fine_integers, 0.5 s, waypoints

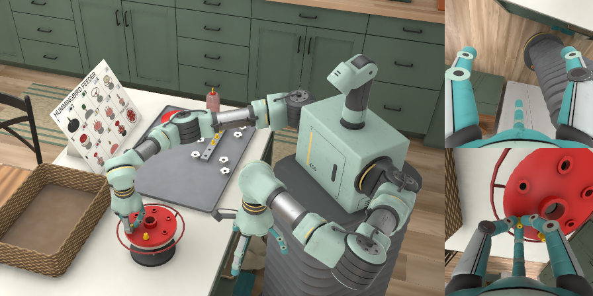R 628 -242 138, -4 -2 -100, -52 86 0, 7, tips 0 -10 146, 11 6 146, -11 6 146. L 429 143 324, 0 0 -100, 0 -100 0, 142, tips 0 82 147, 71 -41 147, -71 -41 147. Base. Camera 921 884 1362, -37 -68 -63, -88 47 1
62811,-24214,13825,8338,-29849,107,731,0,-1014,14648,1063,610,14646,-1082,640,14558,42919,14319,32374,-31407,-6,24,14210,0,8201,14657,7109,-4105,14653,-7109,-4104,14653,0,0,0

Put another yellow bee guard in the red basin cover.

62587,-24340,15603,8338,-29847,112,2262,0,-2030,14669,1911,1121,14678,-1917,1117,14593,42962,14333,32357,-31404,-8,7,14210,0,8202,14656,7109,-4105,14653,-7109,-4104,14653,-12,-12,2
